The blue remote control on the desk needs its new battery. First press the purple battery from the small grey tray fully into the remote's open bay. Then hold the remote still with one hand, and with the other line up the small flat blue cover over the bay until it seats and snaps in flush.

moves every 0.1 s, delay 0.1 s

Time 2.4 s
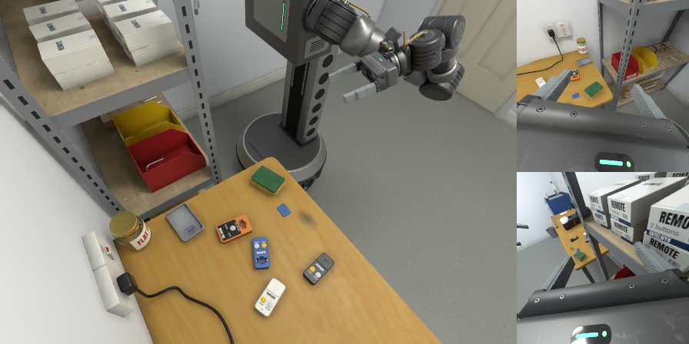C555 R440602461510527404401499490110e394613564 L551616393409537482490523597110e646639432

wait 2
L498500497502499500500
L494501492505498500500
L490502486509497500500
L486504480513495499500
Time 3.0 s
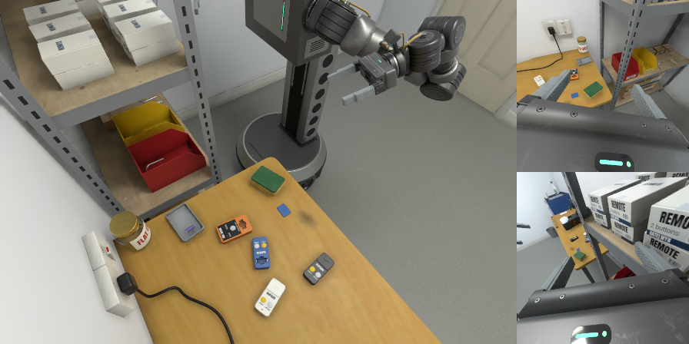C555 R440602461510527404401499490110e394613564 L548617388410539482487514598110e645636429

L482506475516493498500e491484472
L477510471518491497500e486482465
L473514468520489496500e482479462
L470520465522486494500e478476460
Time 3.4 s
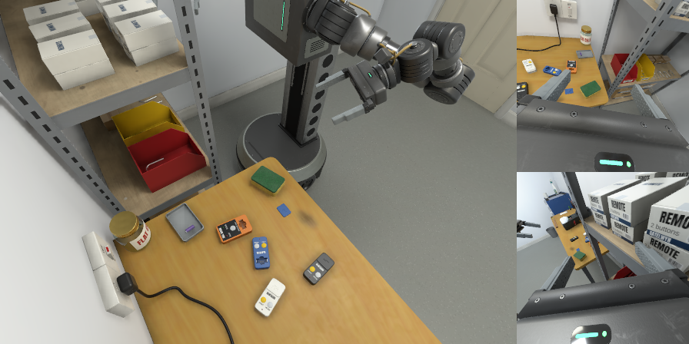C555 R440602461510527404401499490110e394613564 L537622376414549483473487595110e639628415

L467526464523484492500e473475458
L465533464523482490500e468475458
L464540463522479488500e462472457
L466546464519476486500e455474458
